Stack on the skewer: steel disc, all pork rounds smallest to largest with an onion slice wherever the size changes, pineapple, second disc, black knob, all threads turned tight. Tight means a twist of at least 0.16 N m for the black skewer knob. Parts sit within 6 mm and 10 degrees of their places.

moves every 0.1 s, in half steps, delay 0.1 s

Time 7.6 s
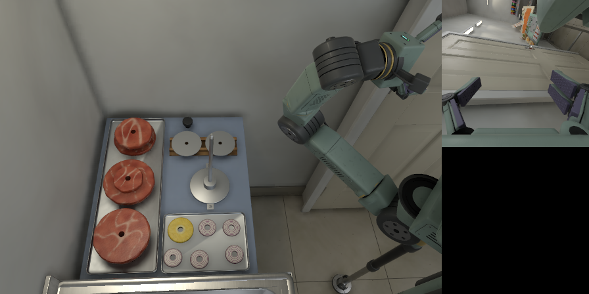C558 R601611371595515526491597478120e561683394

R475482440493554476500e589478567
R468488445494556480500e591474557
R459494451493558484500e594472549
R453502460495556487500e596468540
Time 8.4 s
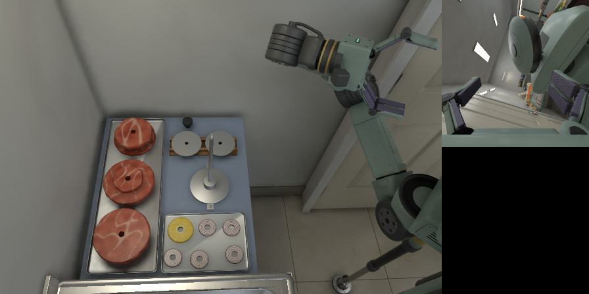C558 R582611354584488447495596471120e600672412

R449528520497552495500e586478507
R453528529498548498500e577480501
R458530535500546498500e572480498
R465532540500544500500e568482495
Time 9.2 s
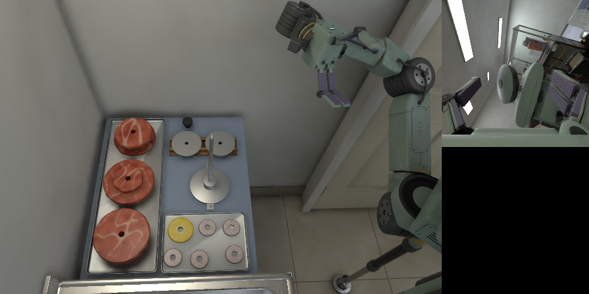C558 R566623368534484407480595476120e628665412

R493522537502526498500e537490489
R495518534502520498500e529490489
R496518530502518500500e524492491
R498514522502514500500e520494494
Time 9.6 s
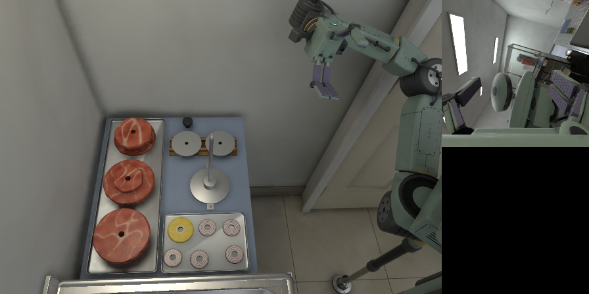C558 R564629378513485402476596482120e638663409

R499510516502510500500e513496495
R500506510502506500500e507496497
hold
hold
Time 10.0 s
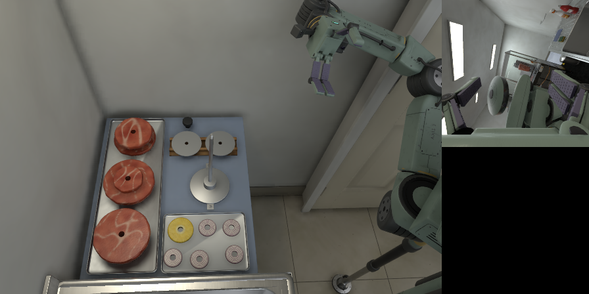C558 R563631381506486401475596485120e640662408

R500500500
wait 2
R494504501
R485510501504502501500e492512509
R471522502507506504500e482526519
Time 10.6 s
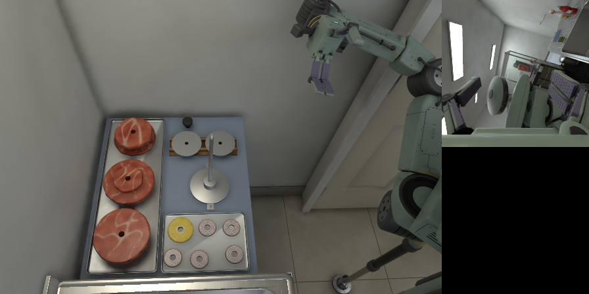C558 R562631381506487401475596486120e639663409

R456534504511508504500e473538525
R440546506517512505500e459548531
R425556507521516508500e449556533
R419560508521516508500e444556527
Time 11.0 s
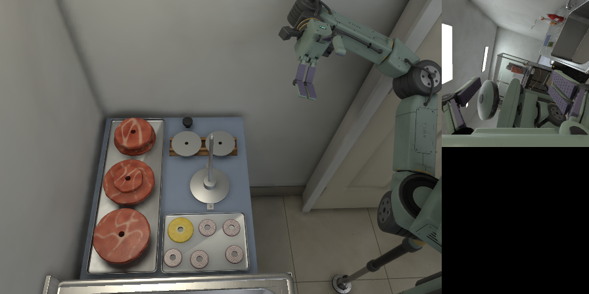C558 R554638382501496400471596496120e633670414

R419560506521516508500e450536516
R415562507523518509500
R419560508523518507500
R419562508523516507500
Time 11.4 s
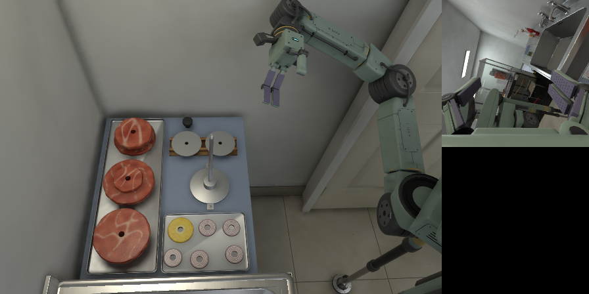C558 R533653384487514402465592517120e619678417

R419562506523516509500
R427556506521516508500
R440546506517514505500
R456532505513510505500e485490495
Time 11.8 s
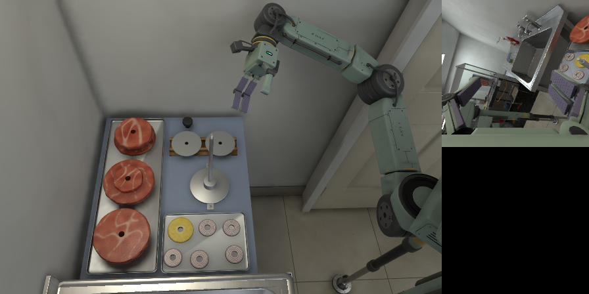C558 R516666386475528407463586535120e612679417

R473520505509506504500e493490495
R485510501
hold
hold
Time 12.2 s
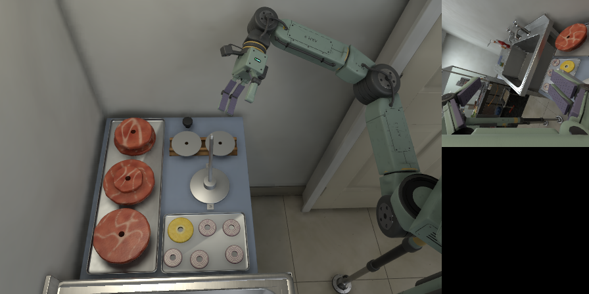C558 R511670386472532410463583541120e610678416

hold
hold
hold
Re497518505
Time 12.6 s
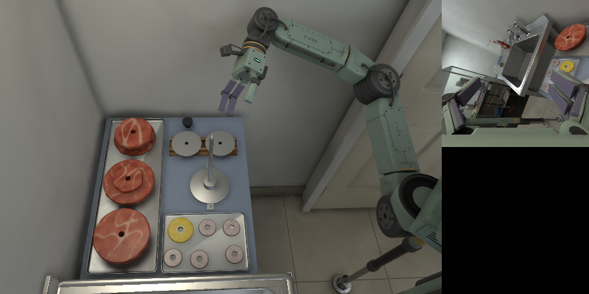C558 R511670386471532410463583541120e611678416

Re489544512
Re483560515
Re477560512
Re470562508
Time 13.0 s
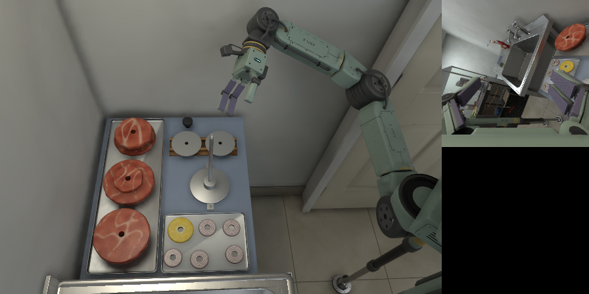C558 R511670386471532410463583542120e607689419

Re471562504
Re465558501
Re464554497
Re470538496
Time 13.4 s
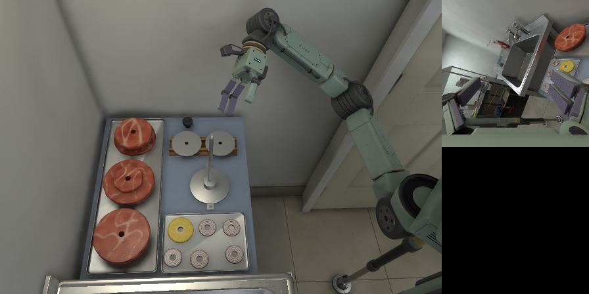C558 R511670386471532410463583542120e602698420

hold
R500500498500500500500
hold
hold
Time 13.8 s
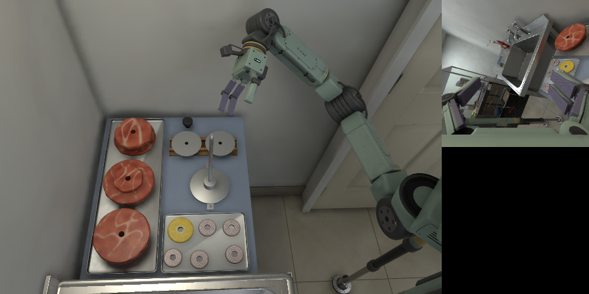C558 R511670386471532410463583542120e598703419

R497506504502502500500
R495518507506504501500
R491536515511506506500
R489552522516508509500
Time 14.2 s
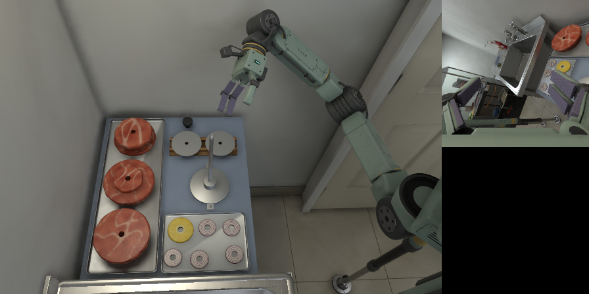C558 R510673387469535412463581545120e599704419

R488570530520508512500
R484584538523508517500
R480590539525508519500
R476594540527510518500
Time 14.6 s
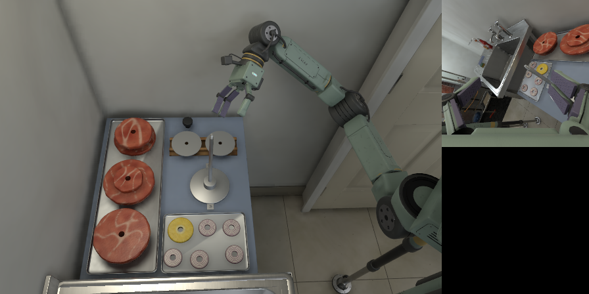C558 R507689395459544420458568559120e603710421

R468588536527514518500
R462586535525516517500
R460584535525518515500
R460584535528520514500
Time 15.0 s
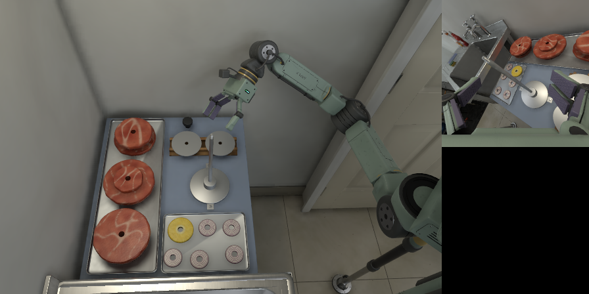C558 R498712404443553437457547578120e610722421

R459580533526520513500
R455580530524522515500
R452584527524524515500
R453584523522526513500
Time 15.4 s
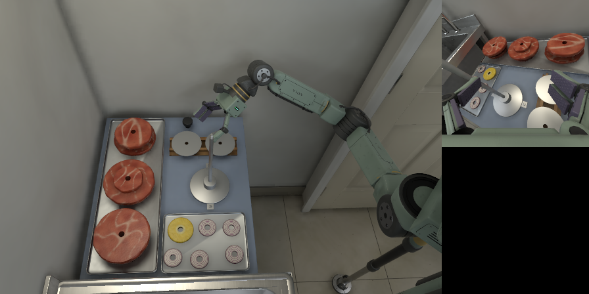C558 R488730410429556458467526591120e613731419

R457582522522526511500
R465574522520528510500
R477560522521528508500
R489550524522530504500
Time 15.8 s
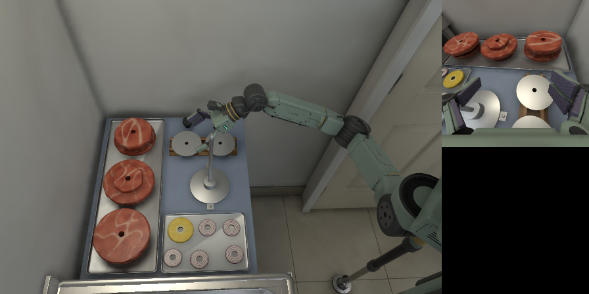C558 R481746415419556482484509598120e616738417

R500538529520530500500
R506532530519528498500
R503534527517524497500
R496538522513518498500
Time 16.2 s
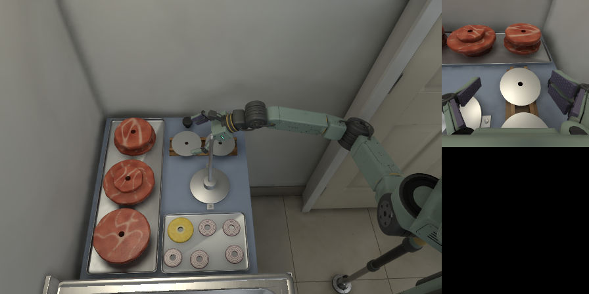C558 R481754422418557508505494600120e619740417

R491530513506510499500
R491522506502504498500
hold
R498504500
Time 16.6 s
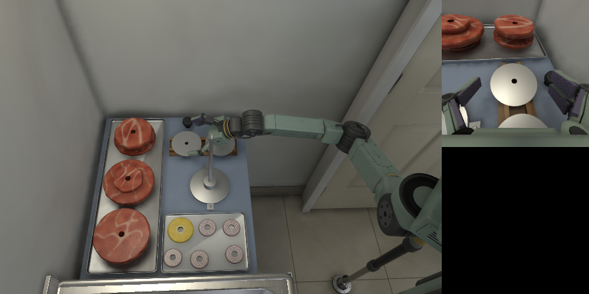C558 R479759423419557513510491599120e618742416

hold
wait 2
R494508501
R485516501
R480528500
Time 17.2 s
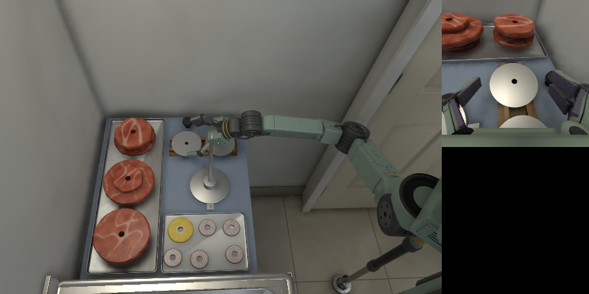C558 R478761423419557513510491599120e616743416

R477534502
R479528502
R484522501
hold
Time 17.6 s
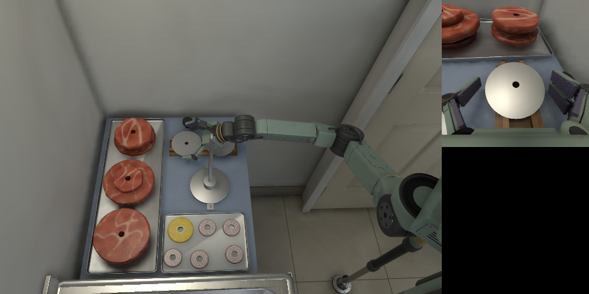C558 R473767424419557513510491599120e612745414

R498504500
R500500500
R500500500500500500481
hold
hold
